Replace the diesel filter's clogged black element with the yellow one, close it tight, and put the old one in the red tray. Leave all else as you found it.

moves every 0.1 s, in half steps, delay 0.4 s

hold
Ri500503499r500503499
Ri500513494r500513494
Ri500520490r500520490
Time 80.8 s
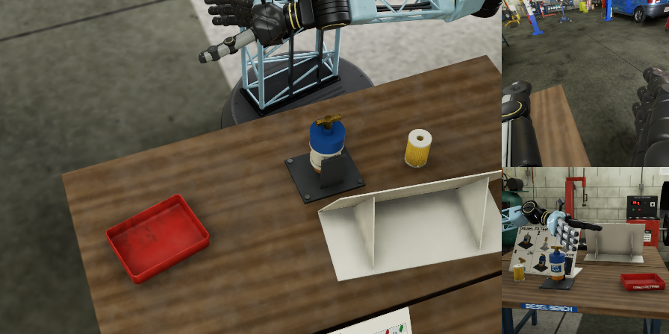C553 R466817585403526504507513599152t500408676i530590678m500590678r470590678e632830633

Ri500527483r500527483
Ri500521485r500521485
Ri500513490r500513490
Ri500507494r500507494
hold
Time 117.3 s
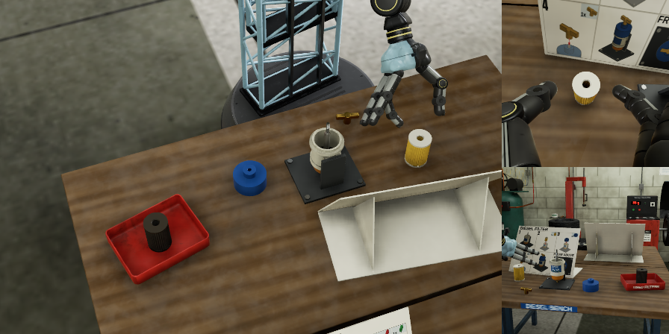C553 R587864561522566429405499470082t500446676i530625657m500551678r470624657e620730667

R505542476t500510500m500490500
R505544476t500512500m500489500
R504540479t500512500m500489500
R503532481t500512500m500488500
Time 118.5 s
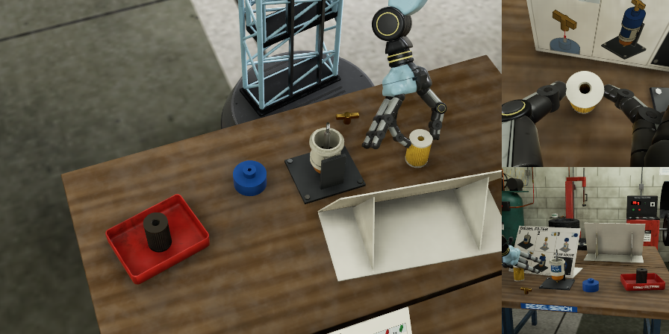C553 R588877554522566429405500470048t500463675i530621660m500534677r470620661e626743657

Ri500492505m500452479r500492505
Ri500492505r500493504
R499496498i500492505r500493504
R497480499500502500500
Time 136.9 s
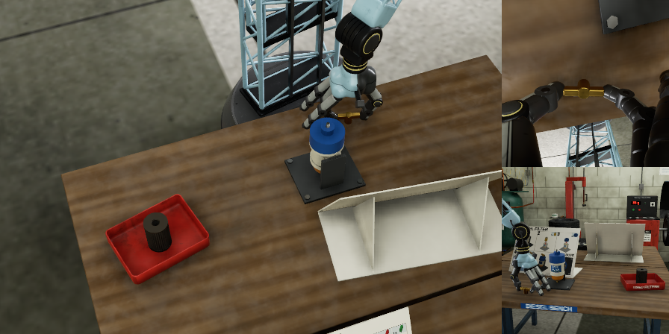C553 R548890584497600500400497495053t500458675i530606671m500534678r470607670e603734640

R497448493500502500500e505478531
R492424482500506500500e506474537
R487410466500510500500e501474532
R480406454500510500500e498480521
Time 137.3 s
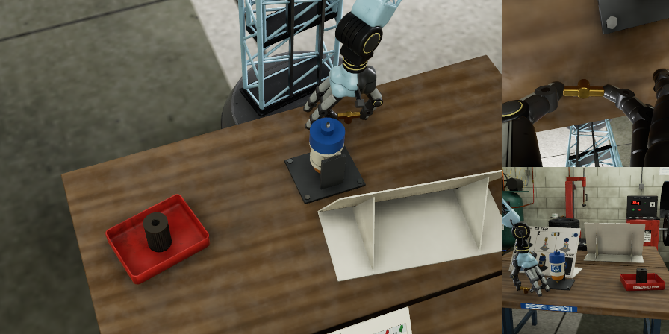C553 R548888584498600500400498495053t500458675i530601674m500534678r470600675e602732641

R475410443500510500500
R474414437500512500500
R473418433501512502500
R471422430501510502500
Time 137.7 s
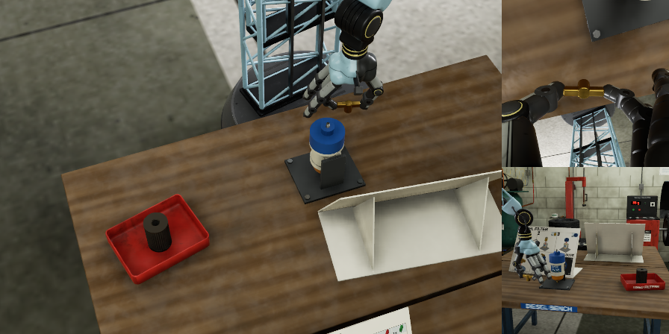C553 R546870578498600500400498501053t500458675i530601674m500534678r470599675e603727648

R471424425502510499500
R468428424500510500500e477514464
R468436422500510500500e480520461
R472450427500510500500e476522456
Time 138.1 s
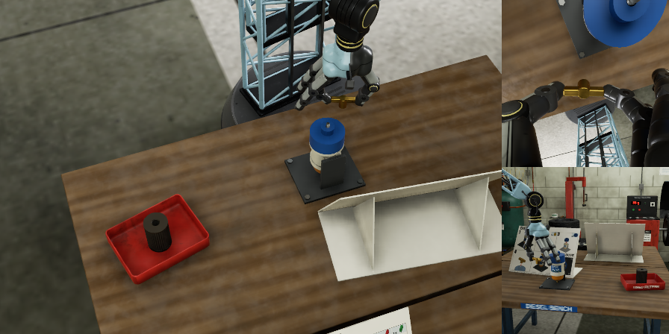C553 R540852564497600500400497510053t500459675i530601674m500534678r470599675e600726646

R474470437499508498500e478522460
R483502462e486522469
R494522481498502501500e496516480
R499516494e499506494
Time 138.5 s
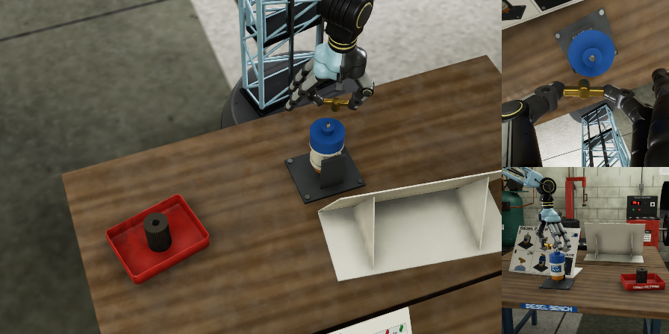C553 R534838547497600501402497517053t500459675i530601674m500534678r470599675e595730638

hold
hold
hold
R500502500
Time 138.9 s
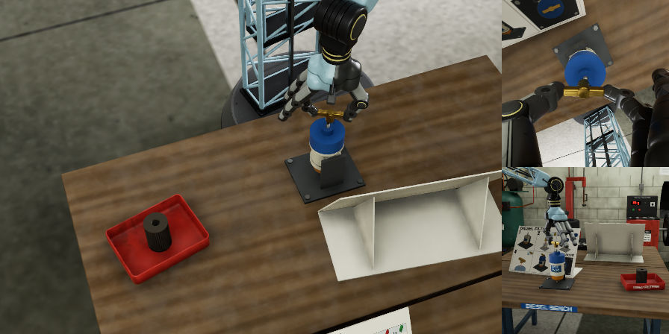C553 R532840542497600501402497519053t500459675i530601674m500534678r470599675e594734633

R496504502
R495508502
R496510500
R500510500
